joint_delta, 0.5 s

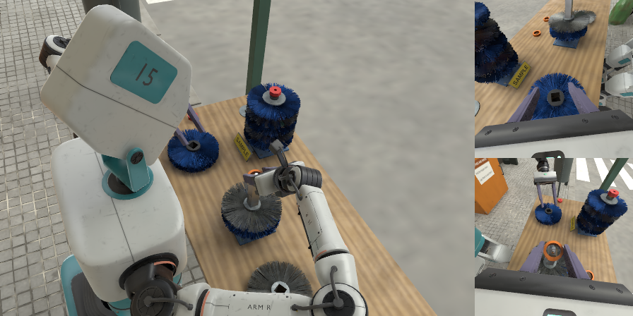R joints 111 37 -104 110 -54 42 -30, 414 44 247, 0 71 -71, 100 0 0, 49. L joints 32 105 -61 104 -29 52 -96, 364 396 102, 30 -64 -71, -91 -42 0, 75. Torso joints 325. Base. Camera 15 -522 1078, 34 58 -74, 89 -45 6

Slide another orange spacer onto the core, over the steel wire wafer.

R483500488506482481497490
